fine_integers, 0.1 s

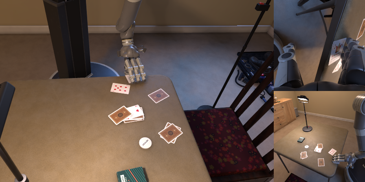R 478 -82 674, 47 -32 -82, 69 -45 57, 152, tips 0 -93 176, 30 93 177, 0 93 177, -30 93 177. Camera 965 -849 1479, -36 61 -71, 81 58 9
47809,-8157,67420,22727,12213,3794,15230,0,-9281,17595,3034,9324,17706,0,9329,17701,-3034,9323,17704

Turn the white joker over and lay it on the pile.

46628,-7238,67272,22877,12116,3669,14706,0,-9265,17604,3034,8810,17891,0,8792,17935,-3034,8786,17932
